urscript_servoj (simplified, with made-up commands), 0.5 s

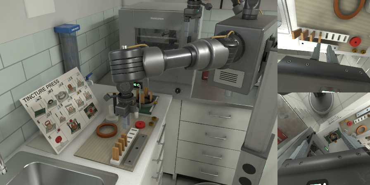R joints 140 7 -88 119 -67 46 -147, 316 -21 1386, 0 0 -100, 0 100 0, 110. L joints 101 69 -121 122 -71 -6 -26, 379 441 1046, -1 0 -100, 23 -97 0, 22. Torso joints 910. Base. Camera -175 1094 1650, 53 -71 -46, -80 -60 0
right: servoj([2.4493, 0.1302, -1.5385, 2.0835, -1.1680, 0.8098, -2.5675])
right: rq_move(0)
left: servoj([1.7684, 1.1991, -2.1071, 2.1236, -1.2326, -0.1131, -0.4582])
left: rq_move(205)
set_torso([0.910])
set_base([0.000, 0.000, 0.0000])

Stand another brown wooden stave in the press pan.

left: servoj([1.7213, 1.2306, -2.1123, 2.0540, -1.1871, -0.1362, -0.4953])
set_base([0.000, 0.000, 0.0002])
